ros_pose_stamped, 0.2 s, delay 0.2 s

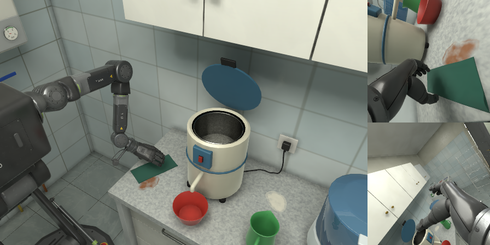R 269 -107 1471, 24 97 -10, 95 -21 22, 96, tips 15 -12 123, 21 106 124, 4 106 125, -13 107 122, -28 104 102. L 203 520 671, -1 50 -86, -100 -8 -3, 70, tips 15 -4 124, 21 -90 125, 4 -90 125, -12 -91 122, -28 -92 108. Camera 874 -232 1711, -42 66 -62, 85 53 -2
right_pose: {position: {x: 0.2687, y: -0.1072, z: 1.4713}, orientation: {x: -0.528, y: -0.518, z: -0.573, w: 0.352}}
right_gripper: {position: 0.0960}
right_thumb: {thumb_x: 0.0149, thumb_y: -0.0120, thumb_z: 0.1231}
right_index: {index_x: 0.0211, index_y: 0.1056, index_z: 0.1242}
right_middle: {middle_x: 0.0039, middle_y: 0.1063, middle_z: 0.1253}
right_ring: {ring_x: -0.0126, ring_y: 0.1067, ring_z: 0.1216}
right_little: {little_x: -0.0282, little_y: 0.1043, little_z: 0.1022}
left_pose: {position: {x: 0.2027, y: 0.5198, z: 0.6714}, orientation: {x: -0.711, y: 0.653, z: 0.180, w: 0.188}}
left_gripper: {position: 0.0704}
left_thumb: {thumb_x: 0.0151, thumb_y: -0.0044, thumb_z: 0.1240}
left_index: {index_x: 0.0210, index_y: -0.0896, index_z: 0.1252}
left_middle: {middle_x: 0.0041, middle_y: -0.0899, middle_z: 0.1253}
left_ring: {ring_x: -0.0125, ring_y: -0.0908, ring_z: 0.1216}
left_little: {little_x: -0.0275, little_y: -0.0918, little_z: 0.1083}

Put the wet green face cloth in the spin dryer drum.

right_pose: {position: {x: 0.2689, y: -0.1070, z: 1.4713}, orientation: {x: -0.529, y: -0.518, z: -0.573, w: 0.352}}
left_pose: {position: {x: 0.2031, y: 0.5199, z: 0.6541}, orientation: {x: -0.711, y: 0.653, z: 0.180, w: 0.188}}
left_gripper: {position: 0.0706}
left_thumb: {thumb_x: 0.0152, thumb_y: -0.0042, thumb_z: 0.1240}
left_middle: {middle_x: 0.0041, middle_y: -0.0903, middle_z: 0.1253}
left_ring: {ring_x: -0.0125, ring_y: -0.0907, ring_z: 0.1216}
left_little: {little_x: -0.0271, little_y: -0.0917, little_z: 0.1078}
